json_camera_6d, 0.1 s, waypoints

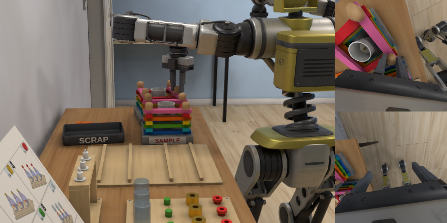R 349 -236 1780, -1 96 28, 98 -5 19, 110. L 37 -87 1680, -1 96 28, 82 16 -55, 26. Base. Camera 509, 1 -96 -28
{"right": {"position": [0.349, -0.236, 1.780], "rotation": [-0.193, -0.275, 0.942, 0.981, -0.045, 0.188], "gripper": 0.110}, "left": {"position": [0.037, -0.087, 1.680], "rotation": [0.570, -0.222, 0.791, 0.821, 0.164, -0.546], "gripper": 0.026}, "base": [0.000, 0.000, 0.000]}

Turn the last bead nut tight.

{"right": {"position": [0.349, -0.235, 1.780], "rotation": [-0.193, -0.275, 0.942, 0.981, -0.046, 0.188], "gripper": 0.110}, "left": {"position": [0.036, -0.087, 1.680], "rotation": [0.958, -0.070, 0.277, 0.286, 0.268, -0.920], "gripper": 0.000}, "base": [0.000, 0.000, 0.000]}
